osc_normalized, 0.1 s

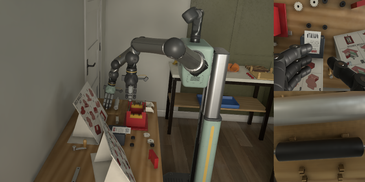R 631 -237 40, 17 0 -99, -3 100 0, 126, tips 0 -89 137, 23 101 131, 0 91 137, -23 102 130. L 437 302 308, -1 -1 -100, 0 100 -1, 27, tips 0 23 145, 23 -21 147, 0 -21 147, -23 -22 147. Base. Camera 385 1793 909, 1 -94 -35, -100 -3 6

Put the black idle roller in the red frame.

[0.000, 0.000, 0.000, 0.000, 0.000, 0.000, -1.00, 0.000, 0.047, 0.028, 0.000, 0.000, 0.000, 0.000, -0.063, 0.032, 0.000, -0.011, 0.001, 0.000, 0.000, 0.000, 0.000, 0.000, 0.000, 0.58, 0.000, 0.000, 0.000, 0.000, 0.000, 0.000, 0.000, 0.000, 0.000, 0.000, 0.000, 0.000, 0.000, 0.000, 0.000]
